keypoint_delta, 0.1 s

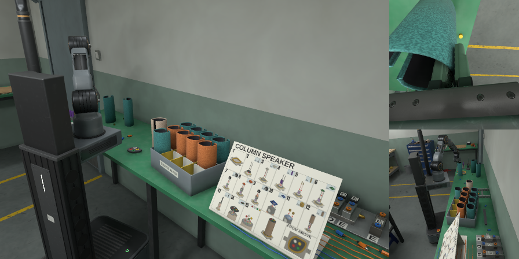R -694 494 1688, 0 100 0, -44 0 -90, 7. Base. Camera 707, 1 36 93, 100 -2 0

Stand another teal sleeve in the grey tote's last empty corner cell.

R511454494497500494503500507 B500500500
